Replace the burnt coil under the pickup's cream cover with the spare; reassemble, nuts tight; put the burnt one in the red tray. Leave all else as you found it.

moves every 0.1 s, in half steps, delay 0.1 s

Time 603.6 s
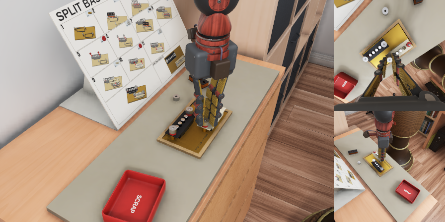C539 R522621401500600500581500559015e592473401

R504496501500384500500
R504496501500396500511
R503496503500436500500
hold
hold
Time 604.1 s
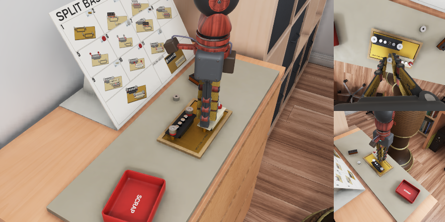C539 R522621401500600500522500598015e592473401

hold
hold
R502496501500500500500
hold
R502496499500508500500
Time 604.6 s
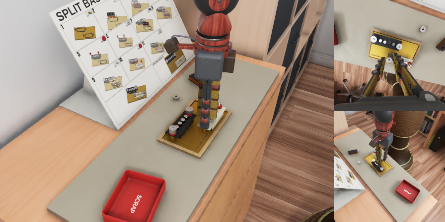C539 R522621401500600500522500598026e592473401

R502496501500550500500
R502496501500594500500
R502496501500616500500
R502496501500620500500
R501496502502620501500
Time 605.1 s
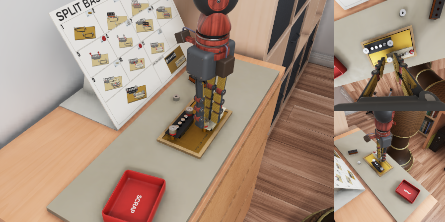C539 R522621401501600499579500561026e592473401

R503496503502620501500
R504496501500620500500
R502496501500620500500
R502496501502620501500
R502498501502620501500
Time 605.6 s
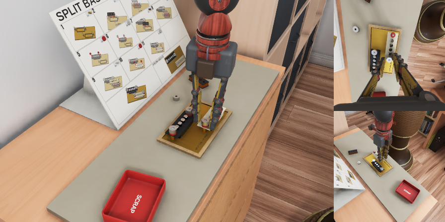C539 R522621401500600500589500455026e592473401

R502498501500620500500
R502496501500620500500
R503496503500620500500
R504496501500620500500
R504496501502620501500
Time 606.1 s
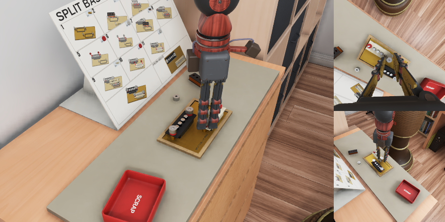C539 R522621401500600500498500400026e592473401

R502496501502618501500
R502496501500618500500
R502496501500620500500
R501496502500620500500
R504496501502620501500
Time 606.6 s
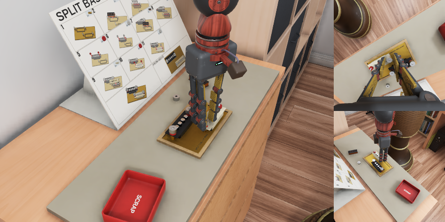C539 R522621401501600500405501468026e592474401

R504496501502620501500
R502496501499620502483
R502496501499620502500
R504496501500612500500
R502496501500570500500
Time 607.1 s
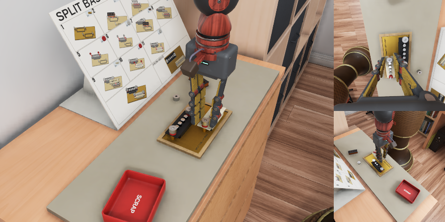C539 R522621401500600500422500563024e592473401

R502496501500516500500
R502496501500454500500
R502496501500406500500
R502496501499384502500
R502496501499380502500
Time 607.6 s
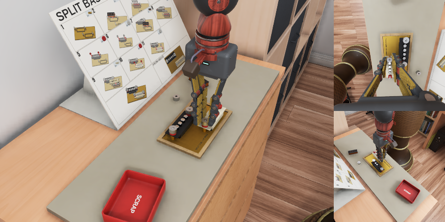C539 R522621401501600500409500540015e592474401

R502496501500380500500
R502496501498380499500
R502496501498380499500
R502496501498380499500
R502496501500380500500
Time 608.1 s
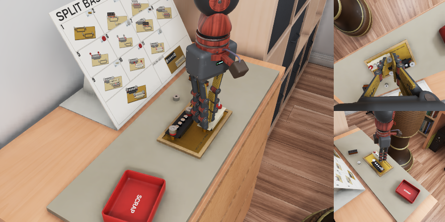C539 R522621401500600501424500435015e592473401

R502496499500380500500
R504496499498380499500
R504496501498380499500
R504496501498380499500
R504496501498380499500
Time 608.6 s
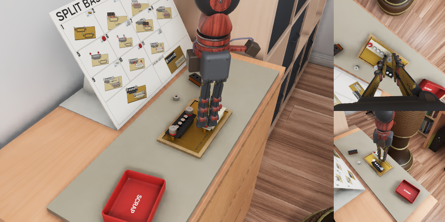C539 R521621401499600500525501403015e592473400

R504496501498380499500
R504496501500380500500
R504496501500380500500
R504496501500380500500
R504496501500380500500
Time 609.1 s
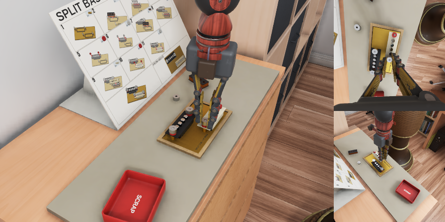C539 R522621401499600500600500492015e592473401

R504496501500380500500
R504496501500380500500
R504496501500380500500
R503496503500380500500
R503496503500388500511
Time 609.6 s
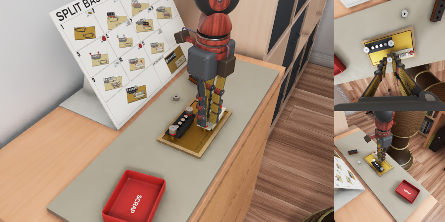C539 R522621401500600500560500580015e592473401

R501496502500430500500
R501496502500474500500
hold
hold
hold
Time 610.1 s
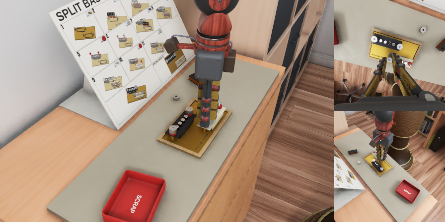C539 R522621401500600500521500598020e592473401

hold
hold
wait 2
R504496501500550500500
R504496501500600500500
R502496501500618500500
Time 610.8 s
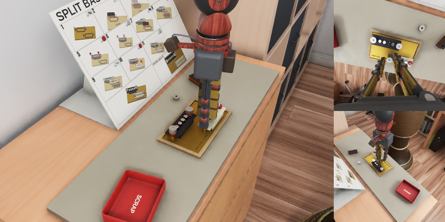C539 R522621401500600500535500594026e592473401

R502498501500618500500
R502498501500620500500
R502496501500620500500
R502496501502620501500
R504496501502620501500
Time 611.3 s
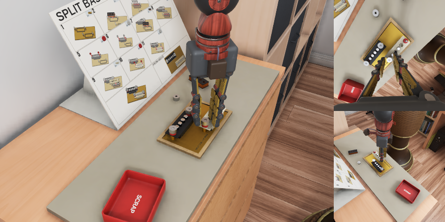C539 R522621401500600499600500499026e592473401

R504496501500620500500
R501496502500620500500
R501496502500620500500
R502496501500620500500
R502496501500620500500
